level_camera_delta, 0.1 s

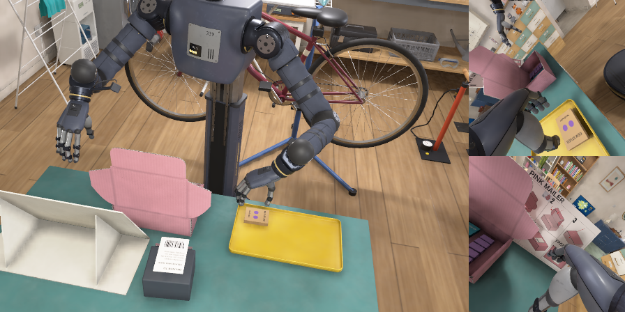R -397 780 997, 0 100 0, -17 0 -99, 96, tips 15 -12 123, 21 106 124, 4 106 125, -13 107 122, -28 104 102. L 127 882 915, -3 99 -14, 99 1 -14, 59, tips 15 -9 124, 21 -84 125, 4 -84 125, -13 -84 121, -28 -87 109. Base. Camera 969, 4 62 79, 100 -7 0

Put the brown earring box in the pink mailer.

R500500500t500500500i500500500m500500500r500500500l500500500 L514507503500500499500t500500500i500500500m500501500r500501500 B500500500
